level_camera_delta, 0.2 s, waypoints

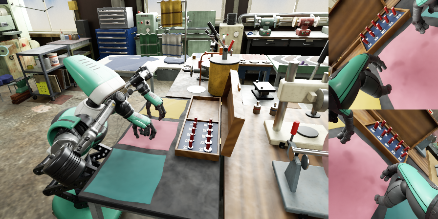R -113 565 795, 0 100 0, 100 0 -7, 47, tips 15 16 124, 23 77 125, 6 78 125, -10 40 66, -21 39 59. L -68 565 972, -1 100 0, -91 -1 41, 44, tips 15 -18 124, 24 -76 125, 6 -77 125, -10 -40 66, -21 -39 59. Base. Camera 606, -2 47 88, 100 3 0

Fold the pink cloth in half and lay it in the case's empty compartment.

R500508499500500500489t501506499i500498500m500498499r500500498l500500499 L501509500500500500489t501495499i500502500m500503499r500500500l501500499 B500500500
